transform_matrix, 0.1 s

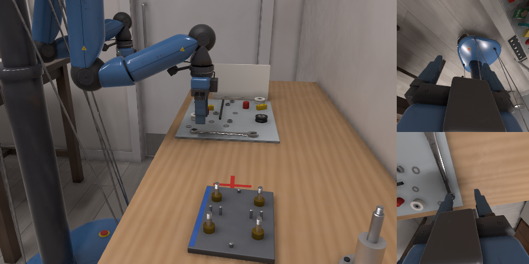R 331 -319 83, -1 -1 -100, -57 -82 1, 53. L 276 250 87, 0 0 -100, 0 -100 0, 94. Base. Camera -118 -1153 427, 43 82 -38, 89 -47 0
right matrix: 0.818 -0.575 -0.005 0.331 -0.575 -0.818 -0.010 -0.319 0.001 0.011 -1.000 0.083; gripper: 0.053
left matrix: 1.000 0.000 0.000 0.276 0.000 -1.000 0.001 0.250 0.000 -0.001 -1.000 0.087; gripper: 0.094
base: 0.000 0.000 0.000

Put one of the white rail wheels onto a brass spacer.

right matrix: 0.818 -0.575 -0.003 0.356 -0.575 -0.819 0.001 -0.258 -0.003 0.001 -1.000 0.082
left matrix: 1.000 0.000 0.000 0.276 0.000 -1.000 0.000 0.250 0.000 0.000 -1.000 0.087
